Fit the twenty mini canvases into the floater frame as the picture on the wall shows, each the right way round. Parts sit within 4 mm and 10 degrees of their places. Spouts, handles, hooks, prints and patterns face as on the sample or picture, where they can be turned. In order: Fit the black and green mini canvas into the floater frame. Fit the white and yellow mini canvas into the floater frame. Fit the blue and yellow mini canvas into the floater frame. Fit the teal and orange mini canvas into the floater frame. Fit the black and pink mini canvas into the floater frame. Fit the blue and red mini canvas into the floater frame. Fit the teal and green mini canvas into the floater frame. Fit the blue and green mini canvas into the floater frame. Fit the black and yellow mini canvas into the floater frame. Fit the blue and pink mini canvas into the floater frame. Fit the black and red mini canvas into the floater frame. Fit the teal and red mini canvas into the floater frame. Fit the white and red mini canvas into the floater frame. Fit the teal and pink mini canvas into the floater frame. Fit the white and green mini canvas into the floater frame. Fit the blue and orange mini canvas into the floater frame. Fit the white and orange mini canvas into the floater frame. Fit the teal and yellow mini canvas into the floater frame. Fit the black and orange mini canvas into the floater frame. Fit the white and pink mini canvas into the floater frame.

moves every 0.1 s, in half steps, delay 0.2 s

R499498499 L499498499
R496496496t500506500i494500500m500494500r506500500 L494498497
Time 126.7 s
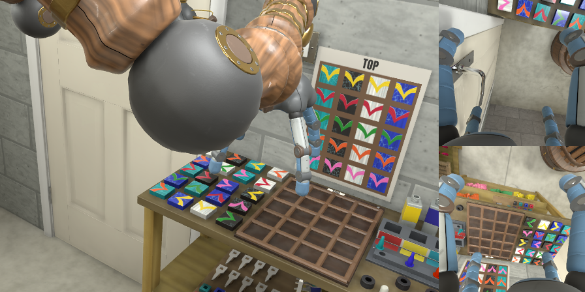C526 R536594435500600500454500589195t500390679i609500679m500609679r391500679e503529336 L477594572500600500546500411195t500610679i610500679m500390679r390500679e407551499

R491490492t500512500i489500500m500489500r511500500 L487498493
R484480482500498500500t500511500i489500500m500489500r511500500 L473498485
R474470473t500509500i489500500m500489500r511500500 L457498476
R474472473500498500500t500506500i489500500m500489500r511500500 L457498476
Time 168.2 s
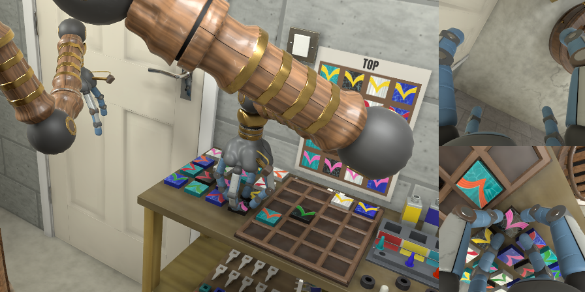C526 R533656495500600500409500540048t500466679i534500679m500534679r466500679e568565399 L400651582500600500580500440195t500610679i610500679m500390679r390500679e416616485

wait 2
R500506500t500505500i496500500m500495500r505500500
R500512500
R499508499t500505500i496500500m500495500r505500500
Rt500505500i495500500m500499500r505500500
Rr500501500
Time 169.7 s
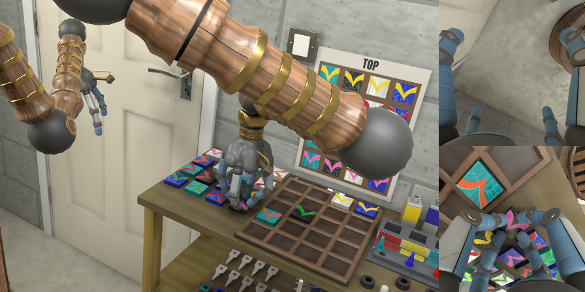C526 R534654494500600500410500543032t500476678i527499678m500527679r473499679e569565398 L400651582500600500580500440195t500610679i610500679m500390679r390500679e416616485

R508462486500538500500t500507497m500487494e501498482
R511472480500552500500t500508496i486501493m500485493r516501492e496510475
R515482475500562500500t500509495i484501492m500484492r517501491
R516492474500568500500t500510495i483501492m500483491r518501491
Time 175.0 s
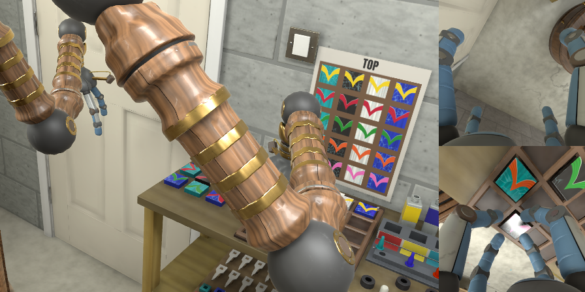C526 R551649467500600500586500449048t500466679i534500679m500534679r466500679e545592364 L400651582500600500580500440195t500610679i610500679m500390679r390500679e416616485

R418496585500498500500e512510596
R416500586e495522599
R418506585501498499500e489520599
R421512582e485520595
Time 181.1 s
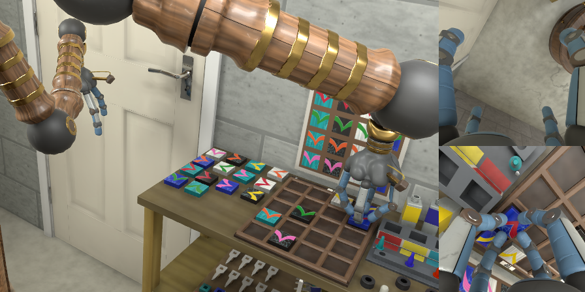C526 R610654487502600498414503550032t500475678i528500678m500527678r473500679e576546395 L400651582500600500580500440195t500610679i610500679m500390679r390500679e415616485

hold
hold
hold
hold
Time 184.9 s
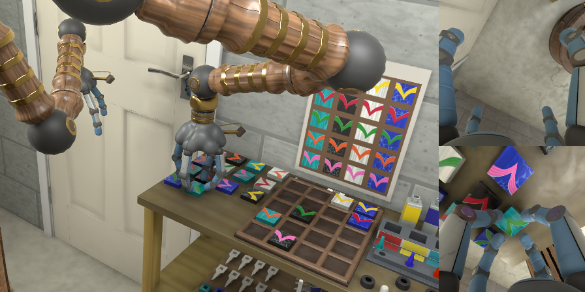C526 R503656511500600500452500412048t500466679i534500679m500534679r466500679e566546438 L400651582500600500580500440195t500610679i610500679m500390679r390500679e416616485

hold
hold
R499500499
R500500497
R500500497
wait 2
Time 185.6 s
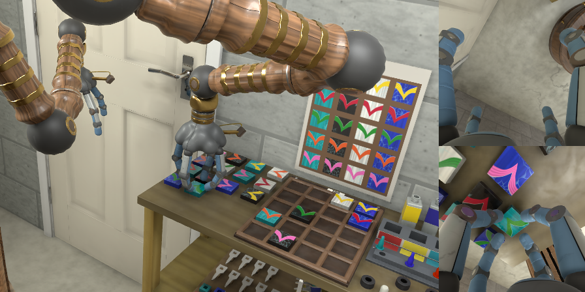C526 R503656511500600500452500412048t500466679i534500679m500534679r466500679e566546438 L400651582500600500580500440195t500610679i610500679m500390679r390500679e416616485

R499506499t500505500i495500500m500495500r506500500
R499512499
R499510499t500505500i495500500m500495500r506500500
Rt500505500i495500500m500495500r501500500
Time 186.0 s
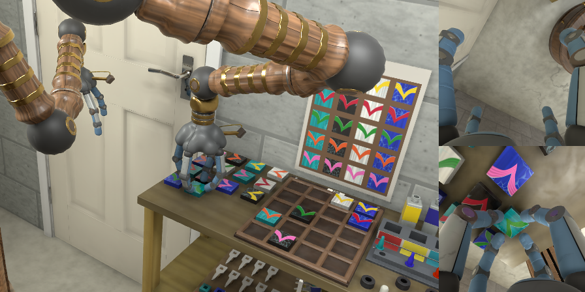C526 R503657511500600500452500412041t500470679i531500679m500531679r470500679e566547438 L400651582500600500580500440195t500610679i610500679m500390679r390500679e416616485

Rt500503499i495500498m500496498r505500498
Rt500505497i492500496m500493496r509500496
Rt500506497i491500496m500491496r511500496
R500502497t500505498i491500497m500491497r511500496
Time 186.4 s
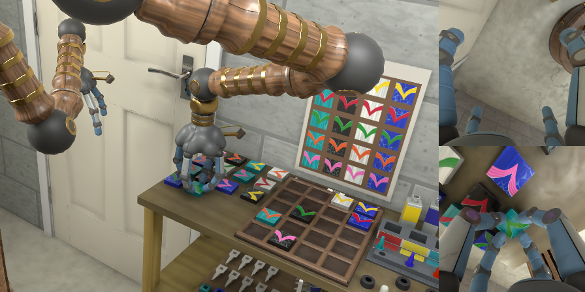C526 R503657512500600500452500412033t500474678i527500678m500527678r472500678e566547438 L400651582500600500580500440195t500610679i610500679m500390679r390500679e416616485

R500496497t500505498i490500496m500490496r511500496
R500488497t500506498i489500495m500489496r512500495
R501474499500504500500t500507497i487500494m500489495r513500494
R506464497500512500500t500508496i486500493m500488494r515500493
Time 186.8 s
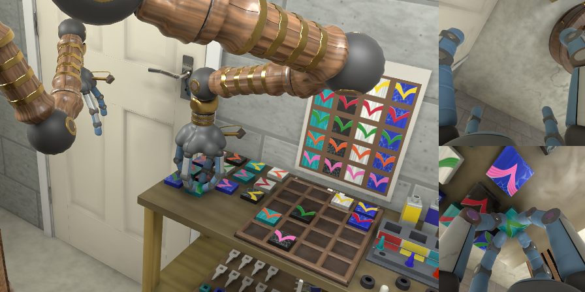C526 R504656511500600500452500412031t500475678i527500679m500526678r473500679e566546438 L400651582500600500580500440195t500610679i610500679m500390679r390500679e416616485

R514460494500524500500r514500493
R522462494500538500500t500507497i488500494m500489495r513500494
R531472491500552500500t500508496i486500493m500488494r514500493
R538482489500562500500i485500493m500487494r516500493e512508464
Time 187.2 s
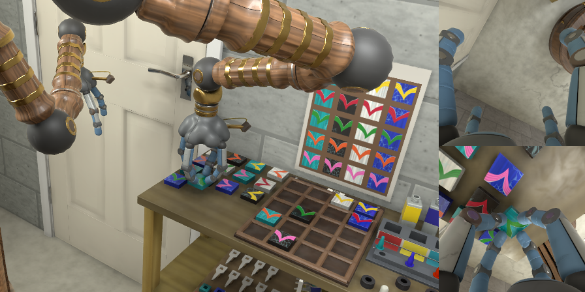C526 R507648511500600500437500422031t500475678i527500679m500526678r473500679e569544434 L400651582500600500580500440195t500610679i610500679m500390679r390500679e416616485

R541492489500566500500t500509495i484501492m500486493r517500492e509512464
R541496489500566500500
R538498489500566500500i485500493r516500492
R538500489500566500500t500509496
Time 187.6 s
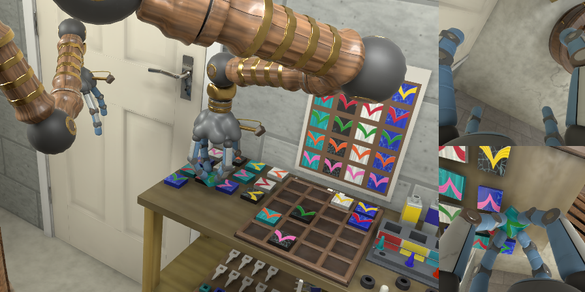C526 R516646508500600500408500461031t500475678i527500679m500526678r473500679e571547425 L400651582500600500580500440195t500610679i610500679m500390679r390500679e415616485

R541500489499566499500
R538500489499566499500
R538498489500566500500e502518469
R538498489501566499500t500508496m500487494r515501493
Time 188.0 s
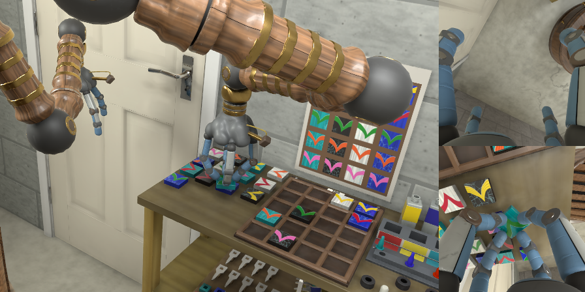C526 R525646506500600500401500517031t500475678i527499679m500526678r473499679e571553416 L400651582500600500580500440195t500610679i610500679m500390679r390500679e415616485

R541498489500564497500i486501493m500488494
R539498490500564500500r514500493
R538498489500566500500i487500494
R539500487500566500500
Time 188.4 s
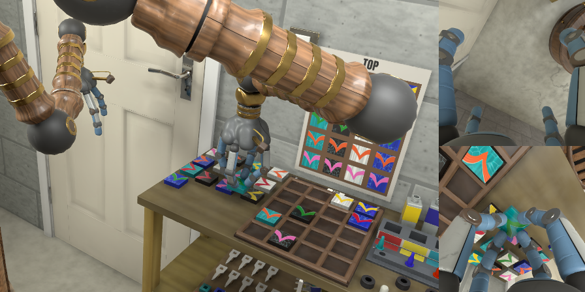C526 R534646504500600500422500562031t500475678i527500679m500526678r473500679e571557408 L400651582500600500580500440195t500610679i610500679m500390679r390500679e416616485

R539498490501566499500e494520475
R538498489499566499500t500507496m500489494e494518478
R536498490500566500500e491522480
R538500489500566500500
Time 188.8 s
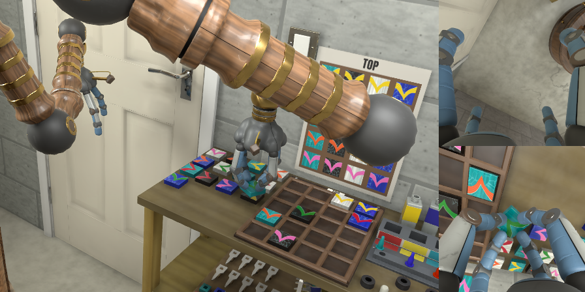C526 R542646501500600500456500590031t500475678i527499679m500526678r473500679e569562402 L400651582500600500580500440195t500610679i610500679m500390679r390500679e416616485

R541498489500566497500t500508496i486501493m500488494r515501493
R539498490500566497500t500509496i485501493m500486493r516501492
R538502489500566500500t500510495i484501492e487524485
R538508489500564500500e488524486
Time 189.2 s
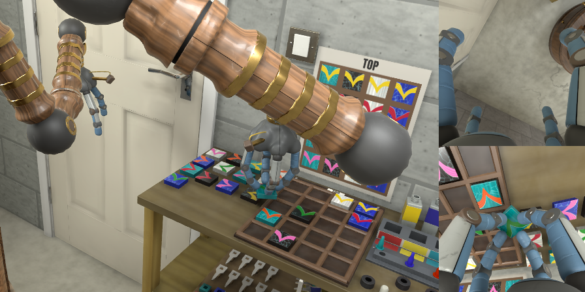C526 R552646499500600500512500599031t500475678i527499679m500526678r473499679e567568396 L400651582500600500580500440195t500610679i610500679m500390679r390500679e416616485

R531516491501552499500e486526492
R521526492501540499500e484526496
R513524495500524497500
R504518498499510499500
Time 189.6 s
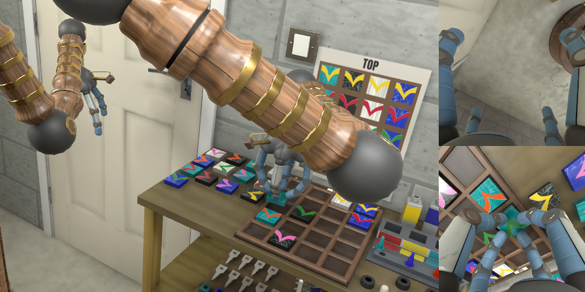C526 R559651497500600500547500588031t500475678i527499679m500526678r473500679e564574393 L400651582500600500580500440195t500610679i610500679m500390679r390500679e416616485

R500508500500504500500t500507496i487500494m500489494r514500493
Rt500506497i489500495m500491495r511500494
hold
Rm500490495r512501494
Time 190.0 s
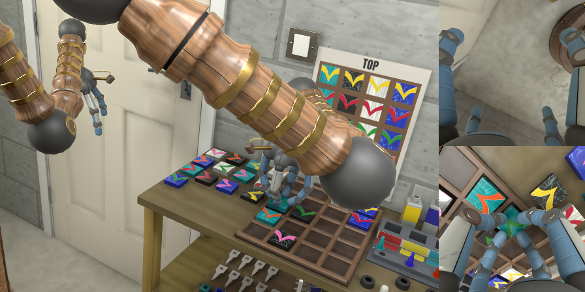C526 R560653497500600500550500587032t500475678i527499679m500526678r473499679e563575393 L400651582500600500580500440195t500610679i610500679m500390679r390500679e416616485

Rt500507497i488501494r513501494
Ri487501494m500489495
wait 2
R496498499
hold
R497498500i488500494m500490495
hold
R497500500
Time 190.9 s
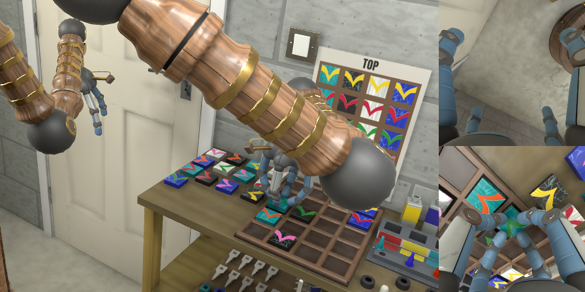C526 R559653497500600500550500587032t500475678i527500679m500526678r473500679e563575393 L400651582500600500580500440195t500610679i610500679m500390679r390500679e416616485

R496504502
R496508502
R497508500
R499504499
hold
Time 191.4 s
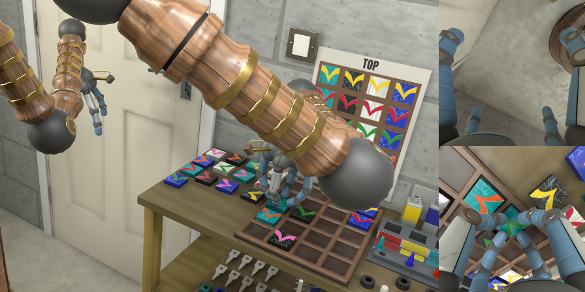C526 R559655497500600500550500587032t500475678i527500679m500526678r473500679e562576393 L400651582500600500580500440195t500610679i610500679m500390679r390500679e416616485

Rt500506497i489500495r512500495
R497498500
hold
R497500500t500505497i490500495m500492496r510500495
R499500499t500499499i497500497m500498498r503500497
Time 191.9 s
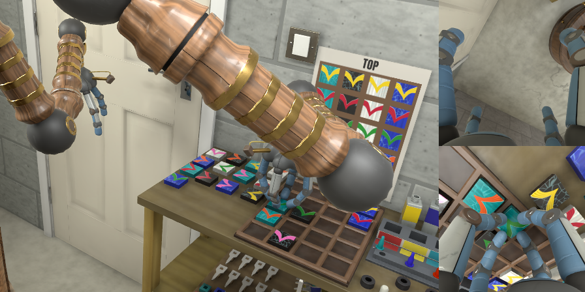C526 R559655497500600500550500587032t500475678i527500679m500526678r473500679e562576393 L400651582500600500580500440195t500610679i610500679m500390679r390500679e416616485

Rt500494500i504500499m500505500r496500499
R499496499t500492501i506501500m500508501r493501500
R494490500500496500500i507501502m500508502r492501501
R486482503500492500500i504500501r495500501
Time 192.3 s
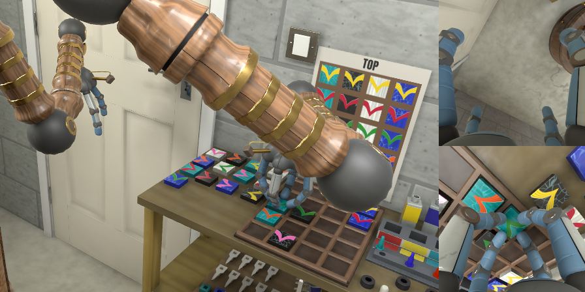C526 R559655497500600500550500587040t500470678i530500678m500529678r471500678e562576393 L400651582500600500580500440195t500610679i610500679m500390679r390500679e416616485

R471474508500484500500
R451468514500470500500
R430472522500456500500e512478536
R412484527500444500500e510478551
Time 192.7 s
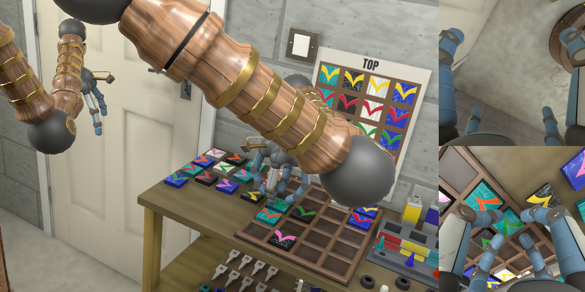C526 R551649500500600500534500594048t500466679i534500679m500534679r466500679e563574396 L400651582500600500580500440195t500610679i610500679m500390679r390500679e416616485

R401494530500438500500e503484558
R398498530500436500500e499486565
R398498530500436500500e497486571
R398498530500436500500e492486572
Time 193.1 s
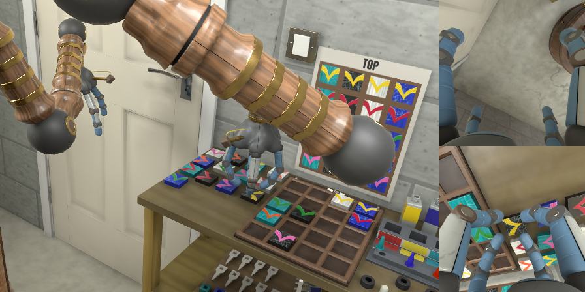C526 R533648506500600500493500600048t500466679i534500679m500534679r466500679e565570407 L400651582500600500580500440195t500610679i610500679m500390679r390500679e416616485

R398498530500434500500e488486577
R398498530499434501500e484486578
R396502529500436503500e479488581
R398508530501436501500e473488582
